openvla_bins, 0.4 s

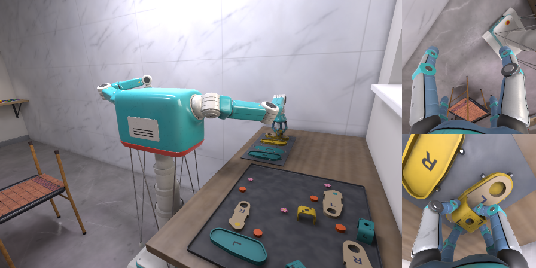R 510 -9 1363, 10 95 29, 51 -30 81, 46, tips 0 -29 123, 11 0 117, 0 31 123, -10 0 116. L -374 -185 1562, 5 94 33, 87 12 -48, 126, tips 0 73 123, 73 0 123, 0 -73 123, -73 0 123. Base. Camera 509, -5 -94 -33

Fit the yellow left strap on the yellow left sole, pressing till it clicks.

131 134 128 133 125 136 63 128 128 128 128 128 128 128 128 128 128 128 128 128 128 128 128 128 128 255 128 128 128 128 128 128 128 128 128 128 128 128 128 128 128
